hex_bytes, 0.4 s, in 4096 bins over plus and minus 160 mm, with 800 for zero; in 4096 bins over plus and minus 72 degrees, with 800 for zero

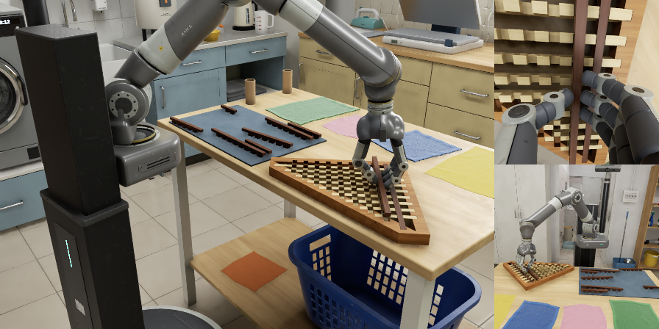R 329 550 1111, 9 100 -2, 99 -9 -14, 8, tips 0 -16 175, 30 15 178, 0 15 178, -30 15 178. Base. Camera 612, -1 42 91, 100 2 0

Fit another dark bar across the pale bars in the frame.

7FB7F78727F9802800FFF800800800800800800800800800800800800800800800
